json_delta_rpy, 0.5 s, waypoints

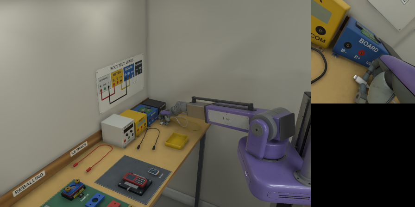R 530 -573 0, 16 -11 -98, 69 -69 19, 0, tips 17 36 103, 19 59 104, 6 34 80, -8 30 72, -17 31 64. Base. Camera 442 953 845, 8 -91 -41, -100 -9 0

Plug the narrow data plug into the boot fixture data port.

{"arm": {"position": {"x": -1.6, "y": 1.4, "z": -3.6}, "rotation": {"roll": 7.1, "pitch": 7.1, "yaw": 0.5}, "thumb": {"thumb_x": 0.0, "thumb_y": 1.8, "thumb_z": -1.0}, "index": {"index_x": 0.9, "index_y": -3.5, "index_z": -1.9}, "middle": {"middle_x": 0.0, "middle_y": -1.1, "middle_z": -4.2}, "ring": {"ring_x": 0.2, "ring_y": 0.1, "ring_z": -4.6}, "little": {"little_x": 1.1, "little_y": 0.0, "little_z": -2.3}}}
